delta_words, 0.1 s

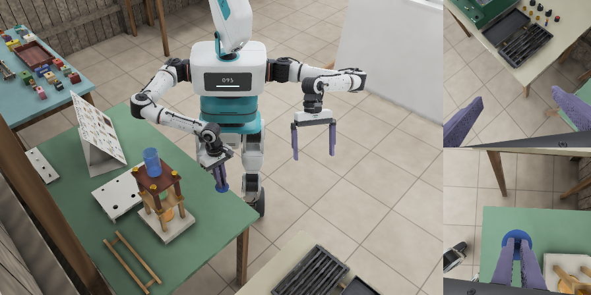R -31 1155 918, 12 98 -17, -80 0 -61, 12. L 320 982 913, 7 87 -50, -99 0 -14, 128. Base. Camera 2112, -2 72 70, 100 3 0

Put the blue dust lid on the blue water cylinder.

R left 19 up 58 near 2 tipaway 1 cw 1 close 12 L right 0 B500500500
